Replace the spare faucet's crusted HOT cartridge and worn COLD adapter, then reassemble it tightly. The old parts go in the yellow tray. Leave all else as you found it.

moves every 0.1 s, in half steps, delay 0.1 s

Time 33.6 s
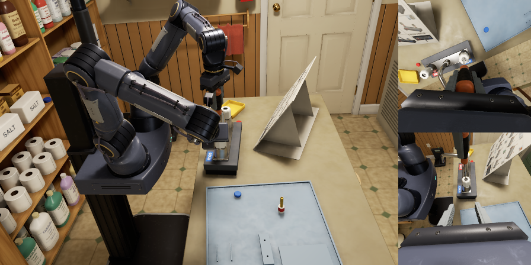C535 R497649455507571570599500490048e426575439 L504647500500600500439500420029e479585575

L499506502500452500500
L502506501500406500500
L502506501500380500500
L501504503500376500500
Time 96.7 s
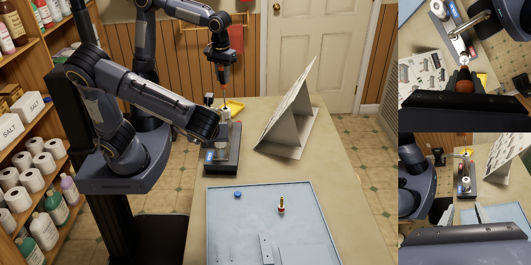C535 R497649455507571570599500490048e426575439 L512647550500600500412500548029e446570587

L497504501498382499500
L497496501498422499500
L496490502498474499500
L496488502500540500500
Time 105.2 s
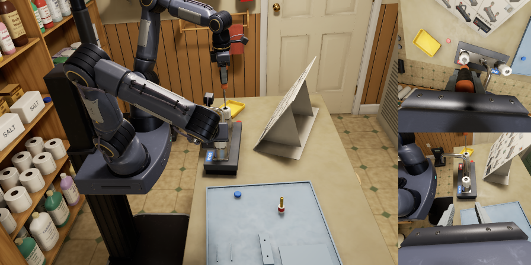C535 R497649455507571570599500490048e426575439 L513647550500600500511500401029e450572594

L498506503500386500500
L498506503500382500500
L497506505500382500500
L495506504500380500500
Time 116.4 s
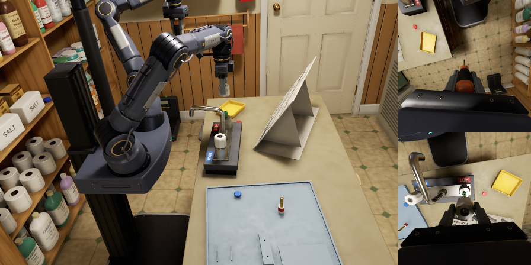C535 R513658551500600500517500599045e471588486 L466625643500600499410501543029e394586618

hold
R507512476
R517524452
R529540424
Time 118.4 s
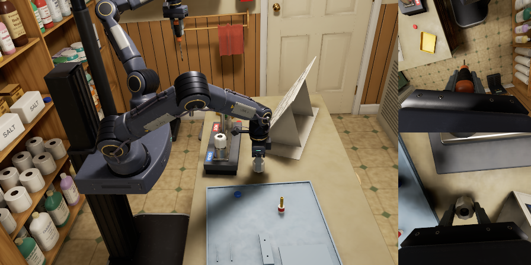C535 R539713492500600500517500599045e486608457 L466625642500600499410501543029e394586618

hold
R498500499
hold
R497500501500500500513
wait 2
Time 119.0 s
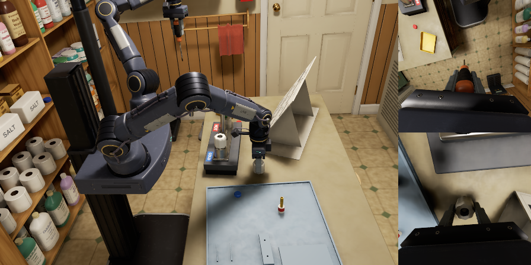C535 R539713492500600500517500599045e486608457 L466625642500600499410501543029e394586618

hold
hold
hold
R498494496
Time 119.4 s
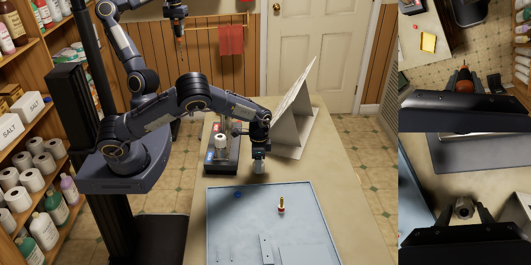C535 R539714492500600500517500599058e486608457 L466625642500600499410501543029e394586618

R499474497
R498452499
R495438509
R490434517e479470499
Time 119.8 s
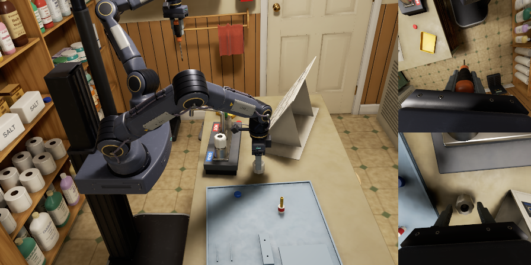C535 R539706492500600500517500599058e484604456 L466625642500600499410501543029e394586618

R480432541
R470436561
R462440578
R461444584
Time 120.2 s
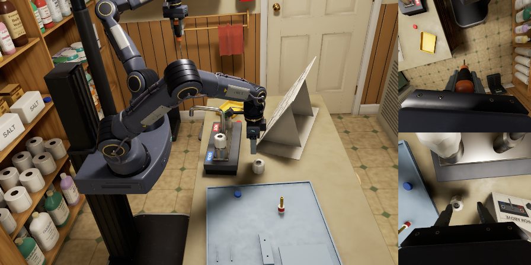C535 R533693504500600500517500599058e479597461 L466625642500600499410501543029e394586618

R460452586
R459454587
R459458587
R458460589
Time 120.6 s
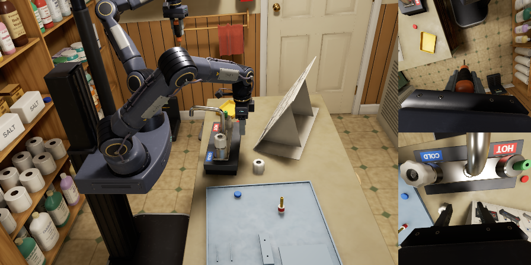C535 R525683522500600500517500599058e476592470 L466625643500600499410501543029e394586618

R457466591e495494546
R457470591
R458478589
R459488587
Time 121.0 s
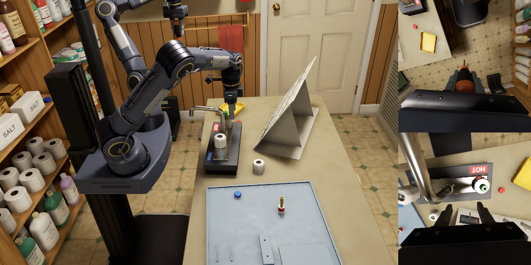C535 R517677541500600500517500599058e475591480 L466625642500600499410501543029e394586618

R468504565
R482516538
R491516515
hold
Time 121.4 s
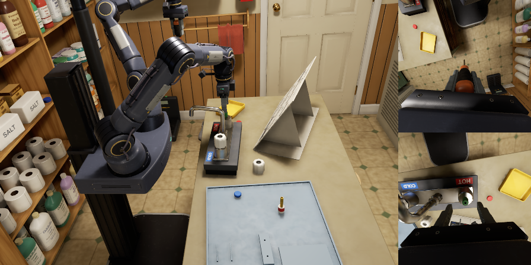C535 R513679550500600500517500599058e475593488 L466625643500600499410501543029e394586618

hold
hold
R498518499500500500476
R497536498
R497542498
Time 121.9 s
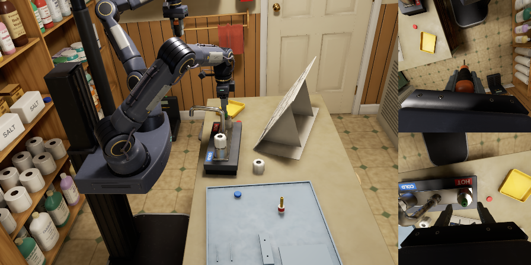C535 R513682551500600500517500599058e476594488 L466625642500600499410501543029e394586618

R498530499
R499516497
hold
hold
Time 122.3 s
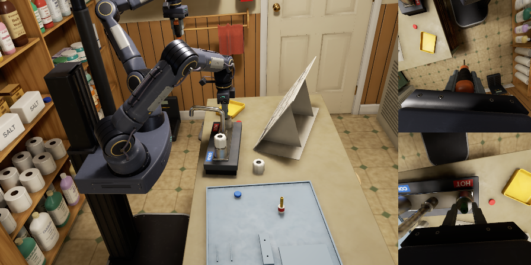C535 R513688551500600500517500599034e477595489 L466625643500600499410501543029e394586618

hold
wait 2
R497500498501500498466
hold
hold
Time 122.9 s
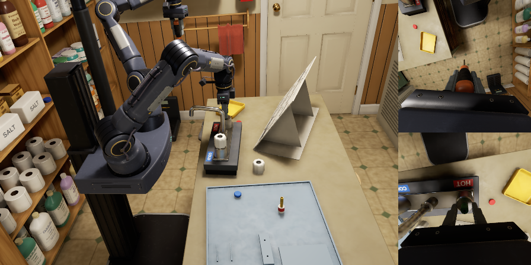C535 R512688550500600500517500599034e477595489 L466625643500600499410501543029e394586618

hold
hold
hold
R498498499
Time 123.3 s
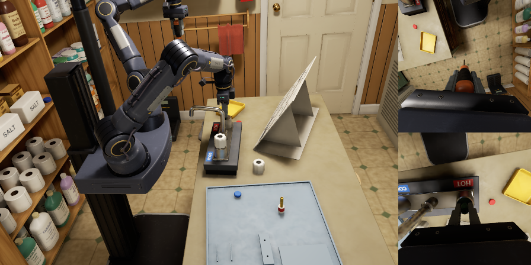C535 R513688551501600500517500599017e477595489 L466625643500600499410501543029e394586618

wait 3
R497476498
R497454501
R494448510
R488462523
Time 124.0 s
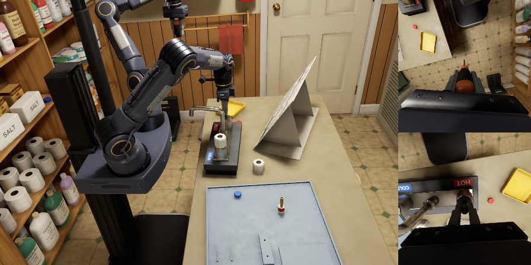C535 R512682551501600500517500599017e475593488 L466625642500600499410501543029e394586618

R480486553e502512536
R471514576
R466542587
R467556581
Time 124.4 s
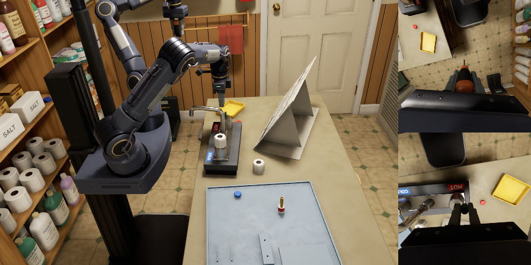C535 R508681563500600500517500599017e475597499 L466625643500600499410501543029e394586618

R470572573
R476584563
R481596547
R488596532
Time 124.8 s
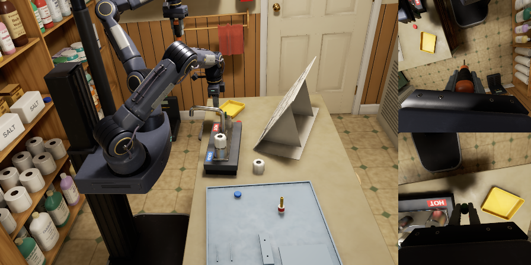C535 R503697577500600500517500599017e477607512 L466625643500600499410501543029e394586618

R491588518
R495572509
R496546502e513532510
R497530498e510522503
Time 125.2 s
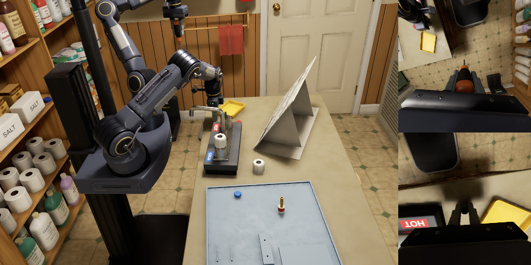C535 R502714581500600500517500599017e479616518 L466625643500600499410501543029e394586618

R499512497e503510502
hold
hold
R497500498500500500540
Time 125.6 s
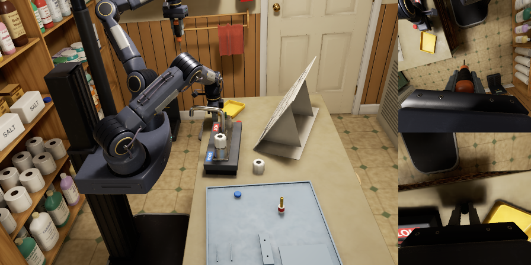C535 R501717581501600500517500599017e479617518 L466625643500600499410501543029e394586618

R497500498500500500540
R497500498500500500540
R498498499500500500540
R498498499500500500533
hold
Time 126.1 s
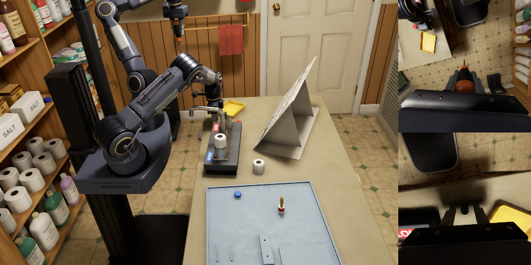C535 R501717581501600500517500599056e479617518 L466625643500600499410501543029e394586618

hold
hold
hold
hold
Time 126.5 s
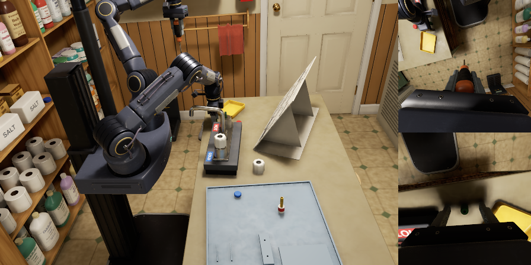C535 R501717581500600500517500599068e479617518 L466625643500600499410501543029e394586618

R499482497
R499456497
R500424496
R501402491
R505388480
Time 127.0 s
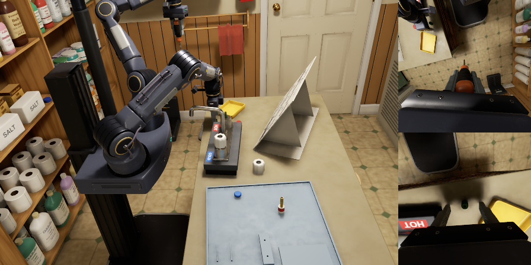C535 R502707581501600500517500599068e477610515 L466625643500600499410501543029e394586618

R509388461
R517404440
R525414424e500452427
R529436410
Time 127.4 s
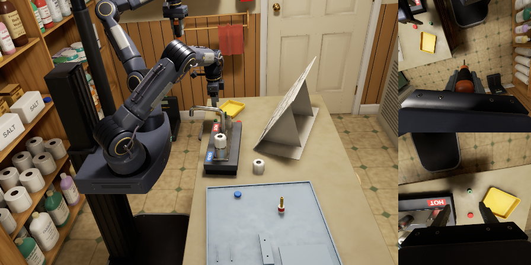C535 R505685572501600500517500599068e475598502 L466625643500600499410501543029e394586618

R533456399
R530484408
R523506432
R510516460499500502500
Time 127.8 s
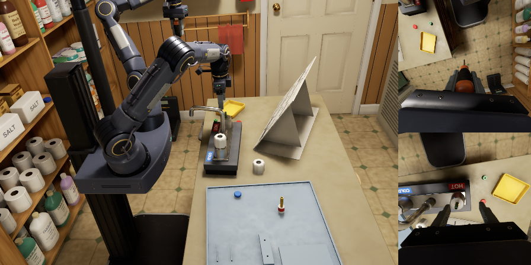C535 R511678554501600500517499599068e475593489 L466625642500600499410501543029e394586618

R504510481
hold
hold
hold
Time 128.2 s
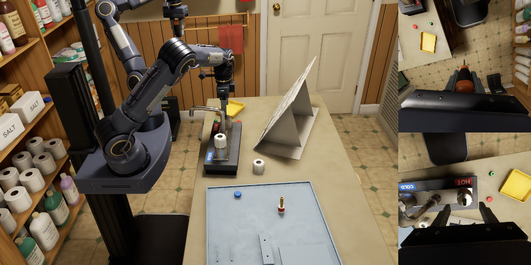C535 R513680550500600500517500599068e476593487 L466625643500600499410501543029e394586618

R498516499
R498536499
R497552498
R498554499
R497556498
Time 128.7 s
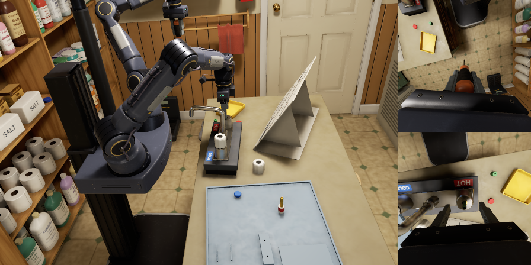C535 R513688551500600500517500599068e478596489 L466625643500600499410501543029e394586618

R497556498
R498542499
R499532497
R499514497
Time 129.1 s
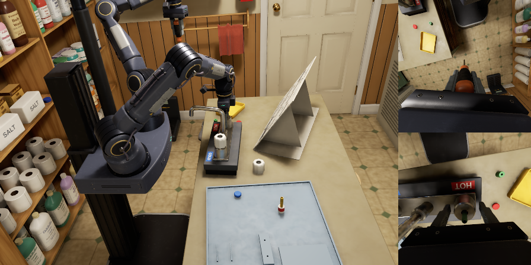C535 R513698551500600500517500599068e481600492 L466625643500600499410501543029e394586618

hold
hold
hold
R498502499
R498504499e505508496
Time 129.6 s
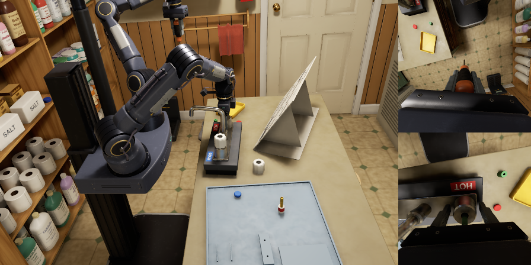C535 R513700551500600500517500599068e481600492 L466625643500600499410501543029e394586618

R498508499
R497508498
R497508498
R498498499
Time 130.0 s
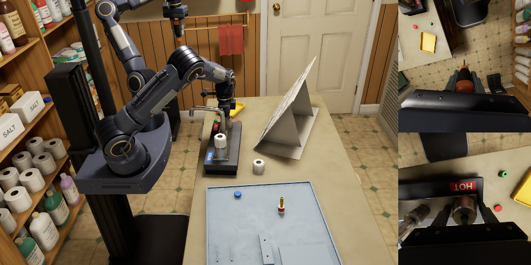C535 R513701551500600500517500599068e481601491 L466625642500600499410501543029e394586618

hold
R498498499
hold
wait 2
R497482498
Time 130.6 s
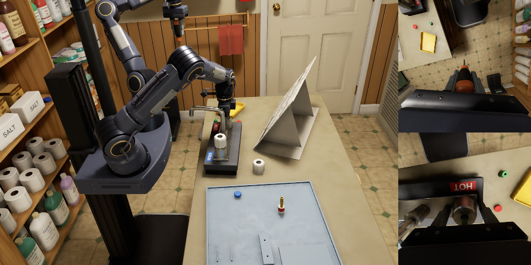C535 R513701551500600500517500599068e481601491 L466625643500600499410501543029e394586618

R497470498
R497474498
hold
hold
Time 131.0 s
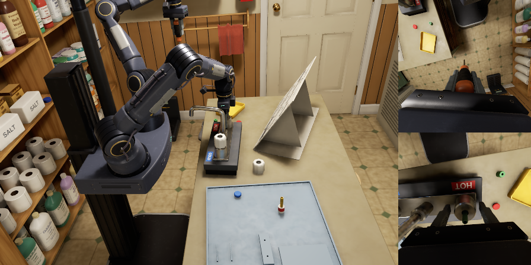C535 R512697550500600500517500599068e480599490 L466625643500600499410501543029e394586618

R498498499
R498498499500500500460
R498498499500500500460
R498498499500500500460
R498498499501500498460
R497498498501500498460
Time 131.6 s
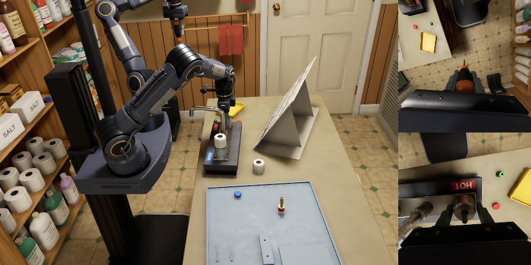C535 R513697551500600500517500599051e480599491 L466625643500600499410501543029e394586618

R498498496500500500490
R499498497500500500490
R498500499500500500490
hold
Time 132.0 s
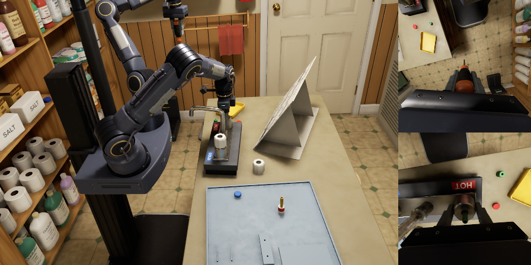C535 R513697550500600500517500599050e480599490 L466625643500600499410501543029e394586618

R497498498
hold
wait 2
R498474499
R498450499
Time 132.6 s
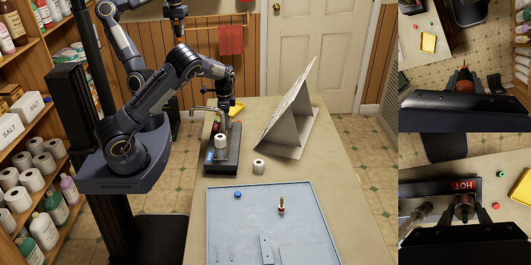C535 R512697550500600500517500599050e480598490 L466625643500600499410501543029e394586618

R498434499
R499430497
R498428499
R497426498
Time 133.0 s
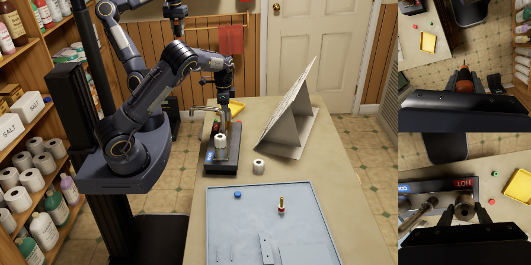C535 R513684550500600500517500599050e476593488 L466625643500600499410501543029e394586618

R497414493
R495402481e476474474
R493400461
R491406438
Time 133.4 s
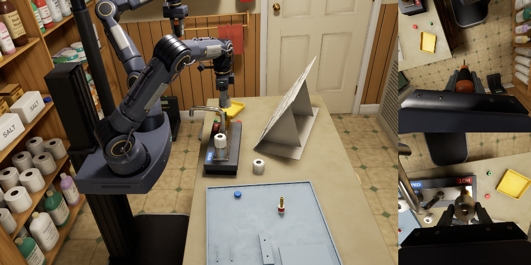C535 R512666548500600500517500599050e470587482 L466625643500600499410501543029e394586618

R487428417
R486452400
R485476390
R484494387
